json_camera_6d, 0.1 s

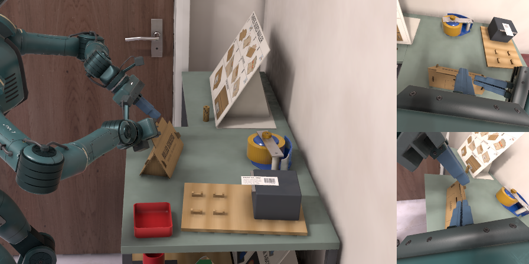R -124 7 1773, 37 2 93, 87 -35 -34, 2. L -120 -47 1803, 73 66 17, -17 43 -89, 0. Base. Camera 904, 3 -89 -45
{"right": {"position": [-0.124, 0.007, 1.773], "rotation": [-0.320, -0.935, 0.151, 0.873, -0.353, -0.337], "gripper": 0.002}, "left": {"position": [-0.120, -0.047, 1.803], "rotation": [0.657, -0.621, -0.428, -0.173, 0.429, -0.887], "gripper": 0.000}, "base": [0.000, 0.000, 0.000]}

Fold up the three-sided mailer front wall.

{"right": {"position": [-0.124, 0.007, 1.773], "rotation": [-0.320, -0.935, 0.153, 0.873, -0.353, -0.336], "gripper": 0.000}, "left": {"position": [-0.117, -0.043, 1.804], "rotation": [0.657, -0.621, -0.428, -0.172, 0.429, -0.887], "gripper": 0.000}, "base": [0.000, 0.000, 0.000]}
